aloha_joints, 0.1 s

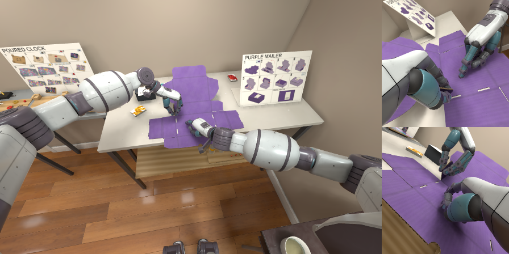R joints 49 48 -72 117 2 -47 63, 600 -66 839, 28 14 -95, 87 38 31, 0, tips 44 96 117, 40 137 150, 7 50 81. L joints 78 35 -79 80 102 -58 -40, 707 48 906, -17 -5 -98, -23 97 -1, 0, tips 21 -46 152, 29 -63 154, 5 -68 155. Torso joints 541. Base. Head -4 53. Camera 136 -4 1511, 61 -4 -79, -7 -100 0
[1.361, 0.609, -1.373, 1.395, 1.782, -1.011, -0.699, 0.00, 0.021, -0.046, 0.152, 0.029, -0.063, 0.154, 0.005, -0.068, 0.155, 0.861, 0.843, -1.257, 2.039, 0.033, -0.820, 1.101, 0.00, 0.044, 0.096, 0.117, 0.040, 0.137, 0.150, 0.007, 0.050, 0.081, 0.541, 0.000, 0.000, 0.000, -0.071, 0.921]

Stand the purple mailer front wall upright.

[1.339, 0.679, -1.408, 1.556, 1.589, -0.821, -0.520, 0.00, 0.023, -0.060, 0.148, 0.029, -0.056, 0.151, 0.006, -0.060, 0.152, 0.886, 0.836, -1.276, 2.029, 0.084, -0.849, 1.071, 0.00, 0.044, 0.096, 0.117, 0.038, 0.115, 0.155, 0.007, 0.050, 0.080, 0.539, 0.000, 0.000, 0.000, -0.071, 0.921]
